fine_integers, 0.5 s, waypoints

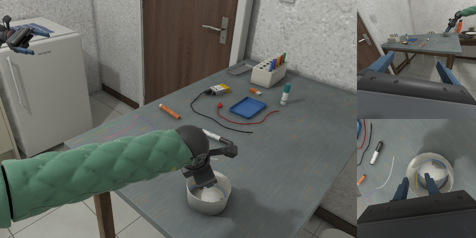R 801 -907 78, 53 7 -84, -45 -82 -35, 42. L 870 49 195, 40 -91 -7, -86 -35 -36, 110. Camera 292 -1208 636, 66 52 -54, 64 -77 4
80143,-90728,7797,-26957,8073,-7483,4176,87002,4872,19486,14309,-13741,17056,11000

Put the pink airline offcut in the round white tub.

80508,-80865,9858,-27895,6884,-7987,3776,87001,4893,19479,14301,-13734,17068,11000
